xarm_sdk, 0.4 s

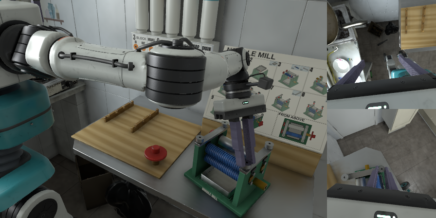R 273 -660 176, -28 -34 -90, -78 62 1, 22. L 331 231 406, 0 0 -100, 0 -100 0, 128. Base. Camera -250 -695 578, 77 42 -47, 49 -87 2
right.set_servo_cartesian([273.1, -660.2, 176.3, 179.4, -25.9, -128.2])
right.set_gripper_position(148)
left.set_servo_cartesian([330.8, 230.7, 406.2, 179.9, -0.1, 0.1])
left.set_gripper_position(850)
base.move(0.0, 0.0, 0.0)

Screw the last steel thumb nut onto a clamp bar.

right.set_servo_cartesian([274.1, -663.4, 174.2, 179.8, -26.2, -162.9])
right.set_gripper_position(0)
left.set_servo_cartesian([330.7, 230.1, 406.3, 180.0, 0.0, 0.1])
